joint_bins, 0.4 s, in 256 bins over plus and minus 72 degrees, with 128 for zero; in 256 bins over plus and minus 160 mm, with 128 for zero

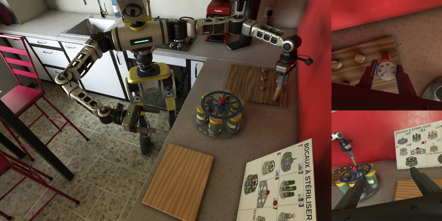R joints 79 35 -91 79 -5 29 -96, 573 9 1110, 27 96 -11, 96 -27 0, 95. L joints 102 80 -106 52 93 -80 6, 391 680 1023, 11 8 -99, 56 -83 0, 38. Torso joints 474. Base. Camera 1111 43 1725, -69 2 -73, 14 99 -10

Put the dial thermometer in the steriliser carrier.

128 128 128 128 128 128 128 220 135 127 132 127 122 118 128 58 128 128 128 128
